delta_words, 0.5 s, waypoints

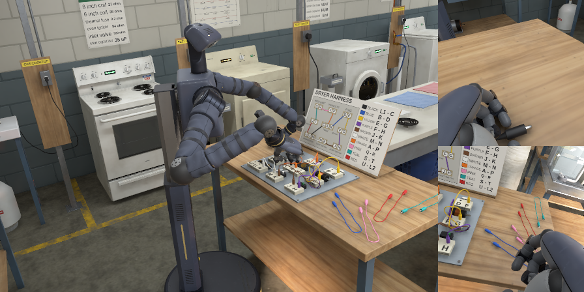R 194 594 1250, -9 94 33, 96 -1 26, 14, tips 17 27 106, 17 67 108, 7 44 74, -10 41 66, -22 39 60. L 247 876 2083, -20 85 48, 92 0 39, 9, tips 18 -29 106, 18 -64 107, 7 -43 74, -10 -41 66, -21 -39 59. Base. Camera 865, -3 38 92, 100 8 0

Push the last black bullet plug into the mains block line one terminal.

R right 1 ccw 1t500500500i500500500m500500499r500500499l500500500 L down 1 tipaway 0 close 8t499495500i501507501m500500500r500500500l500500500 B500500500
